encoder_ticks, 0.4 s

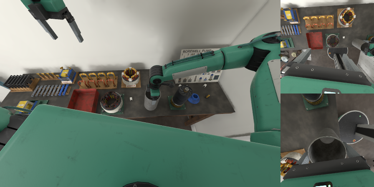R joints 94 17 -115 114 84 -67 -5, 438 -14 186, -1 -1 -100, -98 -21 1, 103. L joints -15 121 30 113 122 -88 36, 461 386 524, 0 0 -100, 0 -100 0, 110. Torso joints 750. Base. Camera 123 14 744, 49 9 -87, 18 -98 0
3116,2243,734,3343,2998,1286,1994,103,1874,3429,2393,3339,3441,1044,2453,110,750,0,0,2048

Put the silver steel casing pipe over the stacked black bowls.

3223,2288,814,3388,3129,1220,1867,92,1874,3429,2392,3341,3440,1045,2454,110,751,0,0,2048
